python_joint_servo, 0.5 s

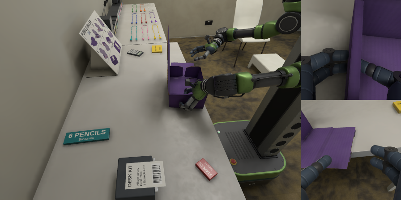R joints 49 -22 93 74 -89 3, 415 -290 41, 90 6 -44, 2 -100 -10, 65, tips 0 -42 141, 12 40 142, -12 40 142. L joints -2 1 84 52 -65 54, 584 112 23, 60 -12 -79, -17 -99 2, 4, tips 0 11 128, 12 -10 130, -12 -10 130. Torso joints 748. Base. Camera 754 655 571, -4 -73 -68, -100 8 -3
right.servo_j([0.848, -0.388, 1.632, 1.283, -1.551, 0.044])
right.gripper.move(0.065)
right.move_thumb(0.000, -0.042, 0.141)
right.move_index(0.012, 0.040, 0.142)
right.move_middle(-0.012, 0.040, 0.142)
left.servo_j([-0.033, 0.015, 1.470, 0.905, -1.132, 0.934])
left.gripper.move(0.004)
left.move_thumb(0.000, 0.011, 0.128)
left.move_index(0.012, -0.010, 0.130)
left.move_middle(-0.012, -0.010, 0.130)
torso.move(0.748)
base.move(0.000, 0.000, 0.000)

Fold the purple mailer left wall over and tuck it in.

right.servo_j([0.870, -0.399, 1.604, 1.285, -1.523, 0.004])
right.move_thumb(0.000, -0.041, 0.141)
right.move_index(0.012, 0.040, 0.141)
right.move_middle(-0.012, 0.040, 0.141)
left.servo_j([-0.031, 0.016, 1.463, 0.914, -1.130, 0.919])
left.gripper.move(0.000)
left.move_thumb(0.000, -0.004, 0.117)
left.move_index(0.012, 0.003, 0.123)
left.move_middle(-0.012, 0.002, 0.123)
